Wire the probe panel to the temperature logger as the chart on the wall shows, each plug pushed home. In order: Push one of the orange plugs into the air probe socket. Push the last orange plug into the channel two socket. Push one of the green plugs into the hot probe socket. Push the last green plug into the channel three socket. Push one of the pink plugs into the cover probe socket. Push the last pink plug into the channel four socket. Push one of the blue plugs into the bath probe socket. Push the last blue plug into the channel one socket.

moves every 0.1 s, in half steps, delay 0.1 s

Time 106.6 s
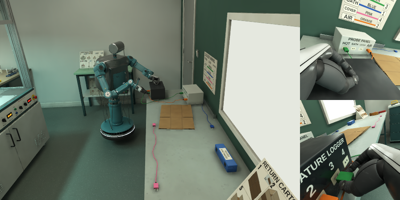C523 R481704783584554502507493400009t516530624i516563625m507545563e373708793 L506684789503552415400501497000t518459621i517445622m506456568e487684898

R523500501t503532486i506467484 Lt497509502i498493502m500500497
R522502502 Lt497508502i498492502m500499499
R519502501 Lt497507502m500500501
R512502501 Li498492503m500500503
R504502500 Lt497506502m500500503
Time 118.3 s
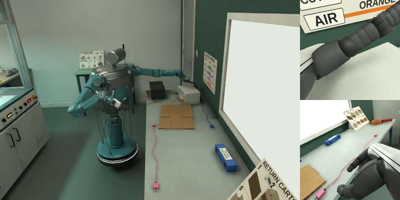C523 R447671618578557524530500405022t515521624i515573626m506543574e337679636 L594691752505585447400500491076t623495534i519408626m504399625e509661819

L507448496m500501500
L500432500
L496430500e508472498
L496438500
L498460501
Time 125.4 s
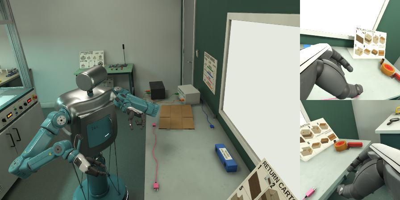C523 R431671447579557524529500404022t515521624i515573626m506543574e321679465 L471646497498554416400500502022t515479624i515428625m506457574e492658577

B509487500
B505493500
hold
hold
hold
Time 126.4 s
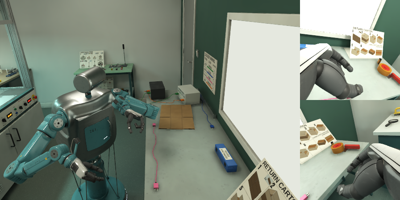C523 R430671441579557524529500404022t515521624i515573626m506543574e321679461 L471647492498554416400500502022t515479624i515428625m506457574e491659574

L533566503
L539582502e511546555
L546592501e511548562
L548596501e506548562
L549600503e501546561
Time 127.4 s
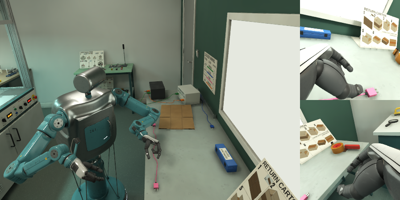C523 R430671441579557524529500404022t515521624i515573626m506543574e321679461 L494693492498554416400500502022t515479624i515428625m506457574e492680600

L513526502
hold
hold
hold
L500508482
L499518464
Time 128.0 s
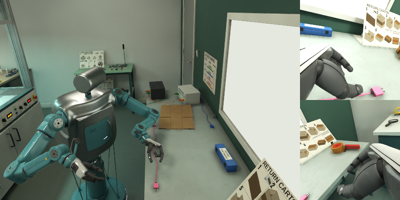C523 R430671441579557524529500404022t515521624i515573626m506543574e321679461 L495696492499554416400500502022t515479624i515428625m506457574e492682600

L497528447
L495534439e477510444
L495540430500498500500e473508437
L497544427e467508434
L497546436e465510444
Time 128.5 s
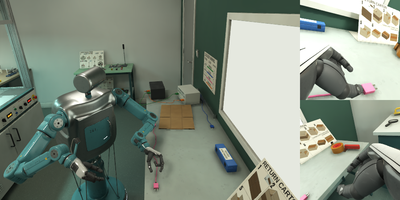C523 R430671441579557524529500404022t515521624i515573626m506543574e321679461 L494705476499554416400499501022t515479624i515428625m506457574e485685585

L498544449e469508455
L498538467
L499530480
L501518493
hold
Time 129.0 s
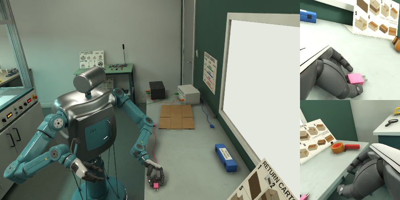C523 R430671441579557524529500404022t515521624i515573626m506543574e321679461 L493714466499554416400500501021t516479624i516428625m506457574e479687578

hold
Rt500502501i500496500 Lt498497500i499502500
Rt500504501i500494500 Lt499495500i500504500
Rt500505500
Ri500496499 Lt499495500i500505500
Rt500511497i501489497m500501498 Lt498495500i499505500
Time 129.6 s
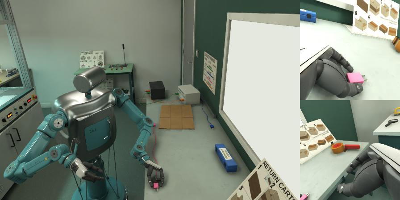C523 R430671441579557524529500404015t515525625i515568626m506543574e321679461 L494714466499554416400500501017t517475625i516429626m506457574e479687578

Rt500503499i500496499m500501500 Lt498495500i499505500
Rt501506499i501493499m500500498 Lt498495500i499506500
Rt500496501i499505501m500500501 Lt499495499i500507499
Lt499494499i500508499
Lt499493498i500509498
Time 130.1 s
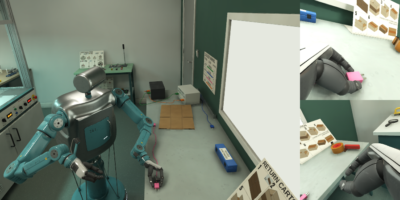C523 R430671441579557524529500404008t516530624i516562624m506543573e321679461 L494714466499554416400500501011t516470625i516433626m506457574e479687578

Lt501481494i503521493m500500497
Lt502470487i505532486
R504500500 L498504501t503466485i506536483m500500497
R522500502 L499492503m500500497
R543502504500498500500 L500480509502498499500m500500497
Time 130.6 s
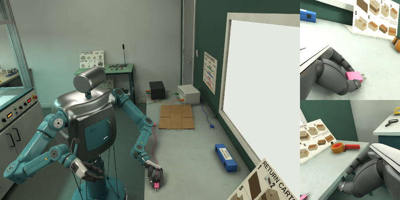C523 R431671441579557524529500404012t515527624i515566625m506544574e323679460 L493714466499554416400500501007t516468624i516435626m506457571e479687578

R569502506502496499500 L503462514500496500500t503470487i505532486m500500497
R589500509501494497500 L504454520500494500500t502477491i504525490m500500497
R601500512499492498500 L510448531500490500500t501484495i502518494m500500497e521484514
R608500511499492498500 L514444540500484500500t501485495m500500497e522482516
R609500512501494497500 L517446545500480500500t502483494i502519494m500500497e519486515
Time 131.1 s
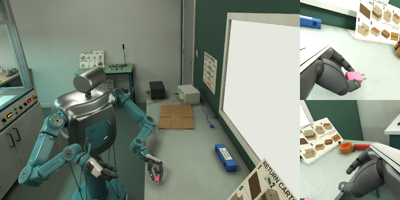C523 R453671444578556528534500406012t515527624i515566625m506544574e348685457 L495703472505554416400500494008t516469624i515435626m506456566e484684582

R609502512501494497500 L519450549500478500500t502479492i504522492m500500497
R609502512499494498500 L523450551500478500500t503475491i505525491m500499498
R608500511499494498500 L523450551500478500500t503472489i505529488
R608500511501494497500 L523450551500476500500t503469487i504532486m500499499
R608502511501494497500 L522452550500476500500t504467485i503535484e512484505
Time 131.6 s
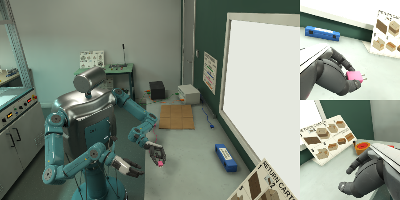C523 R482671447576555534540500408012t515527624i515566625m506544574e375683461 L501689485521554419403500475008t515468624i517435626m506456563e487681585

R608502511501494497500 L521452548500478500500i506534484e514480504
R608502511501494497500 L521454548502478499500i506534484e513482502
R602502509501496497500 L518460542502480499500e510486502
R593504509501496497500 L514466535500484500500e507488501
R574502506 L512472527500486500500t504469487i506531486e504488500
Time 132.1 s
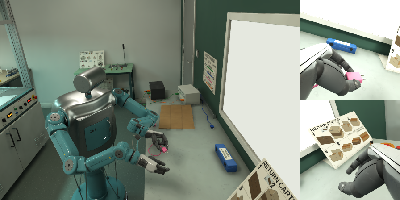C523 R510671451575554539546500411012t515527624i515566625m506544574e398672469 L507678498537554425410500456008t515468624i515435626m506455562e490677586

R552502504500498500500 L509480520500490500500t503476491i504525491m500499499
R527502499 L505490509t503484495i503517495
L502498504500498500500t502484495
hold
Lm500500501
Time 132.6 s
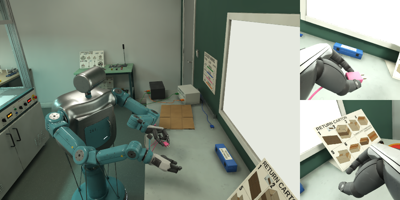C523 R520671452574554540548500412012t515527624i515566625m506544574e404667472 L509674502541554427413500451009t517469624i515435626m506454562e491676586

R500500500
hold
B500501503
B502504510
B504506518
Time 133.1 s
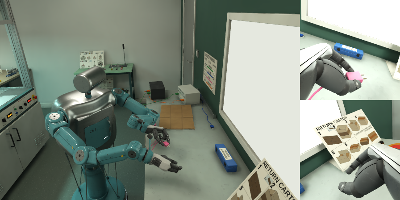C523 R522671454574553541548500413012t515527624i515566625m506544574e406667473 L510674504542554427414500450009t517469624i515435626m506454562e491676588

B506509526
B507511534
B508514542
B510517549
B511519555
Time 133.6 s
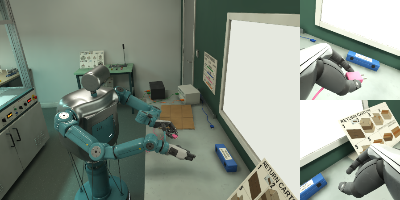C523 R550671484566553553562500422012t515527624i515566625m506544574e429667482 L530674531554554435423500436009t517469624i515435626m506454562e497676608

B512520561
B512522566
B513524570
B514525573
B515526577
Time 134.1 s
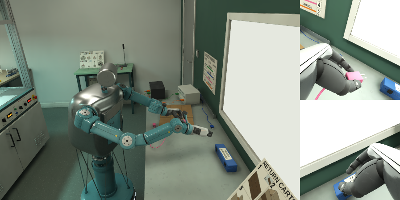C523 R580671534552553567579500439012t515527624i515566625m506544574e466667507 L549674576567554450440500420009t517469624i515435626m506454562e499676646

B515527579
B515527580
B515527581
B515527580
B515527579
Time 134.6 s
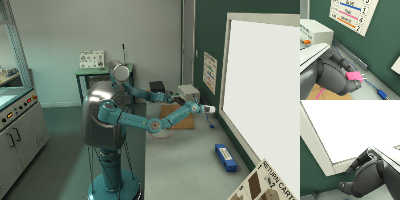C523 R600671608529553579594500466012t515527624i515566625m506544574e500667547 L558674638580554473467500405009t517469624i515435626m506454562e489676690

B515526577
B514525574
B513524569
B512522565
B512520560
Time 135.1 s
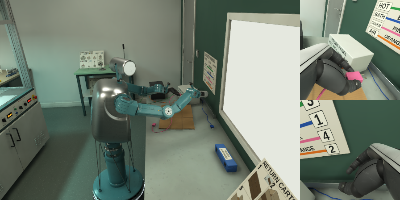C523 R598671678506554584600500493012t515527624i515566625m506544574e519667591 L549674695584554496495500400009t517469624i515435626m506454562e468676725

Lt500484495 B511518555
B510516548
R499500498502500499500 B508514541
B507512534
B505509526
